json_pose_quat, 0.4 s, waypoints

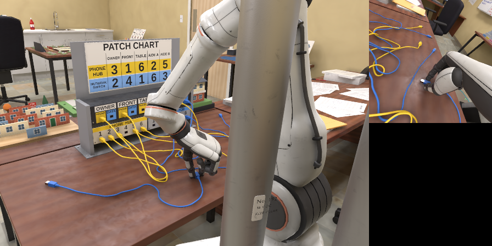R 471 26 22, 20 0 -98, -8 -100 -2, 1, tips 20 48 179, 27 79 179, 5 62 105, -14 57 94, -30 55 85. Base. Camera -304 305 508, 90 -26 -36, -27 -96 2
{"arm": {"position": [0.471, 0.026, 0.022], "rotation": [0.006, -0.994, 0.043, -0.099], "gripper": 0.001, "thumb": [0.020, 0.048, 0.179], "index": [0.027, 0.079, 0.179], "middle": [0.005, 0.062, 0.105], "ring": [-0.014, 0.057, 0.094], "little": [-0.030, 0.055, 0.085]}, "base": [0.000, 0.000, 0.000]}

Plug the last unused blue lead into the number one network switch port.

{"arm": {"position": [0.469, 0.022, 0.014], "rotation": [-0.004, -0.994, 0.043, -0.097], "gripper": 0.000, "thumb": [0.022, 0.068, 0.172], "index": [0.027, 0.066, 0.173], "middle": [0.008, 0.062, 0.100], "ring": [-0.014, 0.057, 0.090], "little": [-0.029, 0.056, 0.080]}}
